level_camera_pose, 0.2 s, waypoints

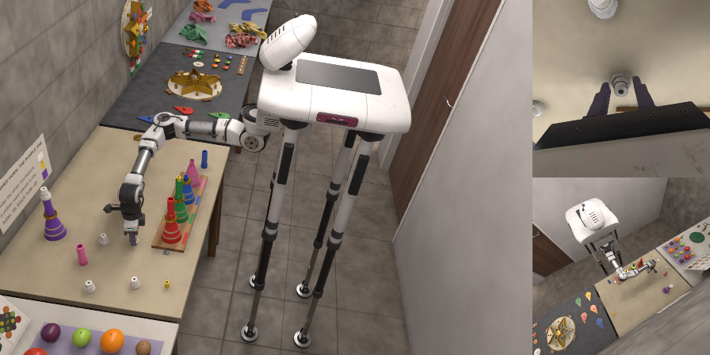R -342 1271 1114, 0 100 0, -13 0 99, 40. Base. Camera 1301, 8 63 77, 99 -12 0
R415818529500600500487500599040 B500500500

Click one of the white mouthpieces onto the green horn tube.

R414818529500600500487500599013 B500499500
